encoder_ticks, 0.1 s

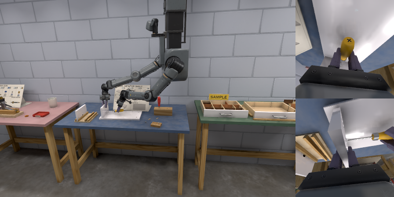R joints 58 -8 33 26 29 -77 -120, 691 -188 104, 8 41 -91, -98 19 0, 22. L joints 32 -13 -51 57 -9 -66 55, 548 -158 65, 40 -15 -90, 14 99 -10, 26. Torso joints 519. Base. Camera 364 1533 748, -7 -94 -32, -100 9 -4
2707,1962,2418,2339,2378,1176,683,22,2417,1899,1472,2700,1950,1299,2673,26,519,0,0,2048

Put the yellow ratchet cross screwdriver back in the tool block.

2706,1961,2419,2341,2379,1174,682,0,2422,1887,1474,2690,1950,1291,2673,0,519,0,0,2048
